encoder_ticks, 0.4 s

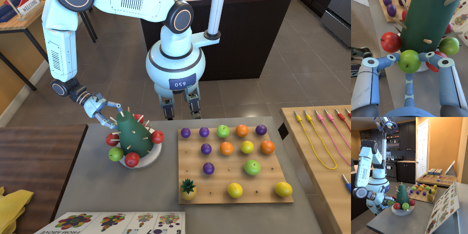R joints 73 55 98 52 74 -51, 247 -341 849, 53 61 -58, 56 -77 -30, 45, tips 0 -31 146, 26 15 146, -27 15 146. Torso joints 278. Base. Camera 721 -166 1426, -60 10 -80, 25 97 -7
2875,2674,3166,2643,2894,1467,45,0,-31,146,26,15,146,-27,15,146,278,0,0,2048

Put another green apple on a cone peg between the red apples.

2866,2682,3168,2653,2884,1461,30,0,-15,140,7,3,137,-7,2,137,278,0,0,2048
